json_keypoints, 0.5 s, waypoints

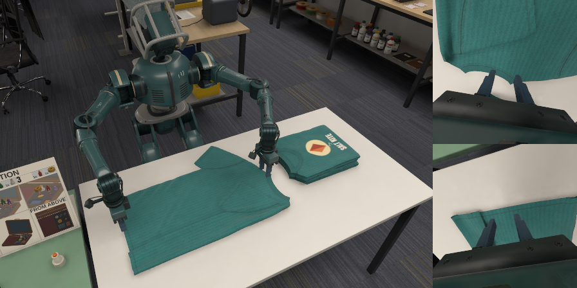R 615 -382 85, 5 0 -100, -100 -1 -5, 40. L 614 243 85, 5 0 -100, -100 0 -5, 40. Base. Camera 1394 -354 1084, -68 32 -66, 43 90 -1
{"right": {"points": [608.8, -381.3, 204.8, 644.7, -381.5, 86.5, 585.0, -381.8, 83.5]}, "left": {"points": [608.1, 243.1, 205.1, 583.8, 243.0, 83.8, 644.0, 243.1, 86.7]}, "base": [0.0, 0.0, 0.000]}

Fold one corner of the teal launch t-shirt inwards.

{"right": {"points": [506.7, -369.7, 193.9, 536.2, -369.0, 73.8, 476.4, -369.3, 74.0]}, "left": {"points": [434.2, 186.0, 201.1, 404.3, 186.5, 81.0, 464.6, 186.1, 81.2]}, "base": [-0.2, 0.0, 0.000]}
